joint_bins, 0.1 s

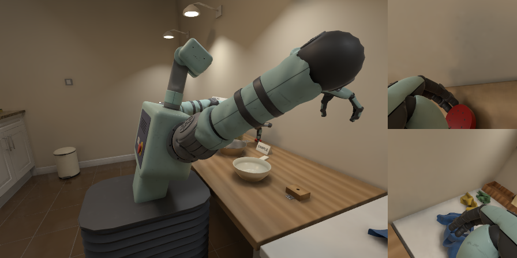R joints 150 83 -109 111 -136 119 -95, 543 -306 1101, 32 11 -94, 32 -95 0, 60, tips 12 3 104, 18 75 106, 3 75 105. L joints 105 40 -104 46 -124 76 -117, 757 274 824, 0 0 -100, -69 -72 0, 42, tips 13 -10 105, 18 -64 106, 4 -65 105. Torso joints 139. Base. Camera -73 -658 1210, 35 90 -25, 93 -37 -2

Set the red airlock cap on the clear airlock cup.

128 128 128 128 128 128 128 191 128 128 128 128 128 128 128 128 128 136 135 126 139 128 135 127 124 128 128 128 128 129 128 128 128 128 128 128 128 128
